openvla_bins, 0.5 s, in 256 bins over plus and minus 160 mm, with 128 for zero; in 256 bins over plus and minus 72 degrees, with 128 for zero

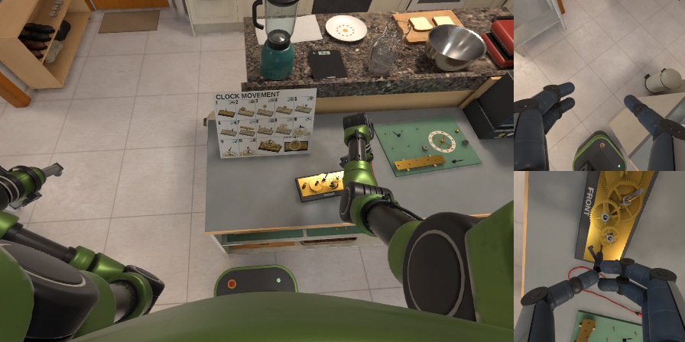R 382 3 994, 5 48 88, -50 -75 43, 0, tips 0 -9 130, 12 10 131, -12 4 129. L -559 35 638, -41 5 91, 66 -68 33, 67, tips 0 43 145, 12 -41 147, -12 -41 147. Base. Camera 1002, 0 -45 -90

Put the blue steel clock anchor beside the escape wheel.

128 129 131 128 128 128 0 128 128 128 128 128 128 128 128 128 128 128 128 128 128 128 134 128 128 128 128 128 128 128 128 128 128 128 128
